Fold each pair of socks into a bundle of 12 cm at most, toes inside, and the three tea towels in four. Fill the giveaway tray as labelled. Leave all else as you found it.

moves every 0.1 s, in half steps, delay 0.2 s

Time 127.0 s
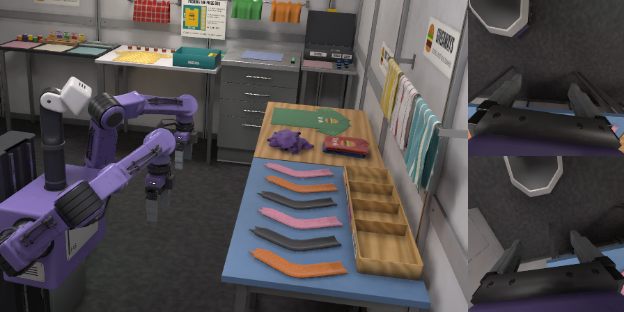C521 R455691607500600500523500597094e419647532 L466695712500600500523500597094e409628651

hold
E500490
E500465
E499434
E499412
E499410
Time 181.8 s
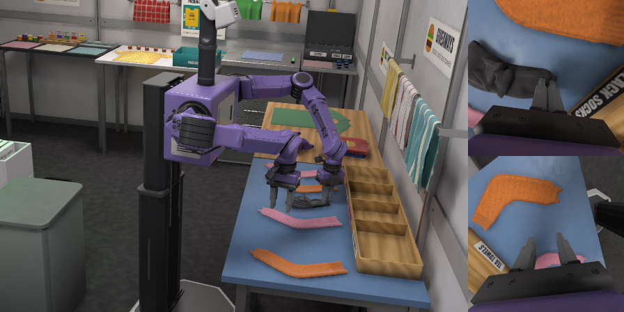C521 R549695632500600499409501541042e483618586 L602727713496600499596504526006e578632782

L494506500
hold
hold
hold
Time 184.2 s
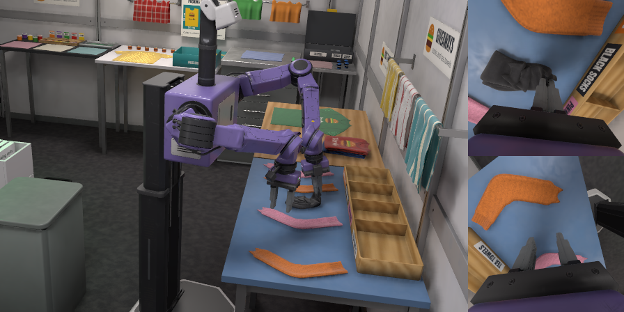C521 R549695632500600499409500541042e483618586 L593715710523597503597477510004e575618780

L497494499499502496500
L493488498500504492500
L487480498500508487500
L480474496500512485500
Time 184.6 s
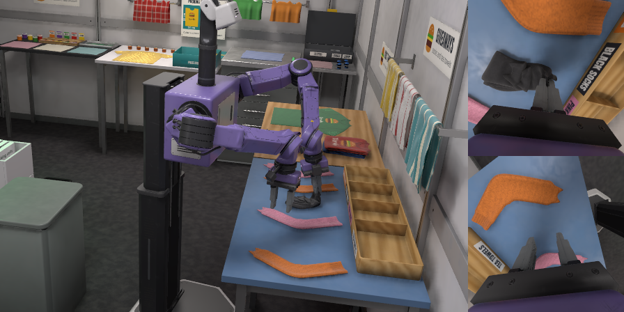C521 R550695632500600499409500541042e483618586 L593714710524597503597476509004e575617780

L477472495499514484500
L474476496500514481500
L472482498500514479500e494482494
L470488499500516479500
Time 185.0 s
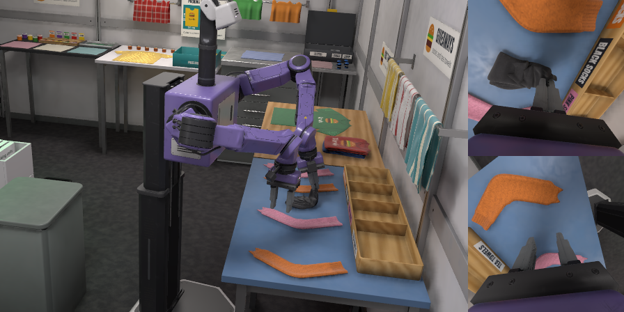C521 R549695632500600499409500541042e483618586 L589710709533594500594467503004e573612779

L468492499499516477500
L466496500499516477500
L467498502497516478500
L467498502497516478500
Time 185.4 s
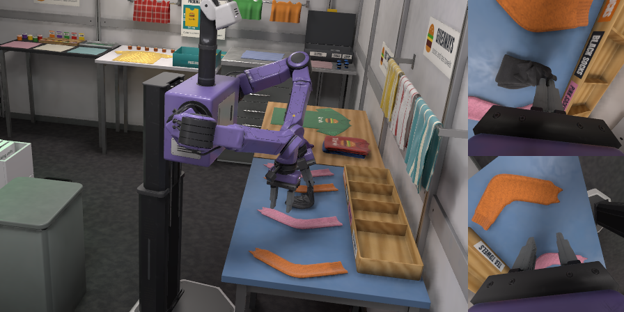C521 R549695632500600499409500541042e483618586 L584708709545589497589455494004e572610777

L468502504497514478500
L468506504497512476500
L472514505497510478500e505512463
L474518504496508480500
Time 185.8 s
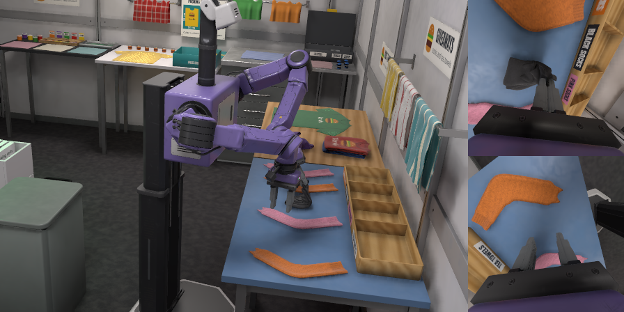C521 R549695632500600499409500541042e483618586 L578708709556582491581443487004e572608772

L476524505496508480500
L478524505496508480500
L480526504497506482500
L482528503497504484500
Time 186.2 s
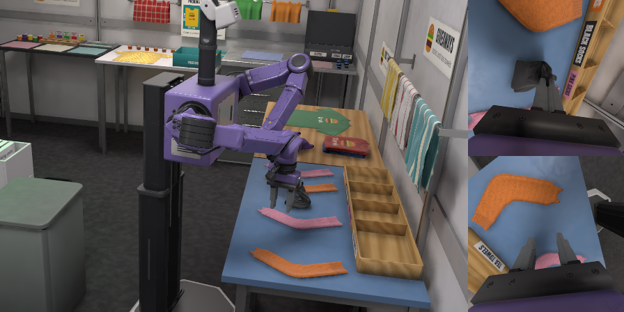C521 R549695632500600499409500541042e483618586 L574711710566574486572433485004e573612765

L486528502497502484500
L489526504496502487500
L492520502497502490500
L494514502498502494500
